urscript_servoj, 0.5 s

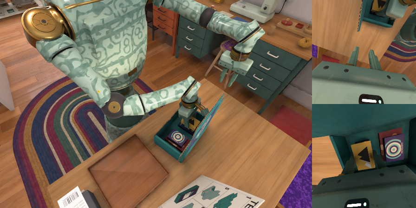R joints 52 1 -67 73 67 -106 94, 489 21 71, 20 1 -98, 0 -100 -1, 49. L joints 68 30 -54 83 115 -130 0, 534 189 233, -1 -10 -99, -100 -1 1, 30. Torso joints 392. Base. Camera 630 -404 746, -39 47 -79, 77 63 0
servoj([0.9120, 0.0257, -1.1647, 1.2723, 1.1728, -1.8503, 1.6422]) # right
rq_move(140) # right
servoj([1.1865, 0.5214, -0.9409, 1.4498, 2.0100, -2.2709, 0.0080]) # left
rq_move(185) # left
set_torso([0.392])
set_base([0.000, 0.000, 0.0000])

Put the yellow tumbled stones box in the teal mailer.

servoj([0.8825, 0.0107, -1.1882, 1.1935, 1.0941, -1.7312, 1.5738]) # right
rq_move(166) # right
servoj([1.1862, 0.5219, -0.9409, 1.4511, 2.0090, -2.2707, 0.0082]) # left
set_base([0.000, 0.000, 0.0001])
